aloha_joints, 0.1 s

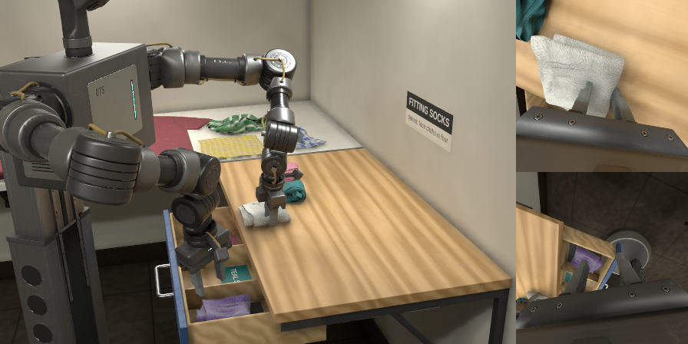R joints 94 37 -114 122 -58 -6 18, 428 -191 918, 0 21 -98, -46 -87 -18, 50. L joints 86 35 -126 109 -69 -10 19, 400 331 819, -14 21 -97, 55 -79 -25, 36. Torso joints 784. Base. Camera 893 -1212 1608, -30 88 -37, 95 31 -3
[1.510, 0.607, -2.193, 1.904, -1.204, -0.178, 0.325, 0.32, 1.642, 0.646, -1.985, 2.122, -1.013, -0.108, 0.315, 0.45, 0.784, 0.000, 0.000, 0.000]

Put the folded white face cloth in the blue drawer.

[1.505, 0.577, -2.202, 1.877, -1.235, -0.151, 0.336, 0.27, 1.643, 0.645, -1.985, 2.121, -1.014, -0.107, 0.315, 0.45, 0.784, 0.000, 0.000, 0.000]
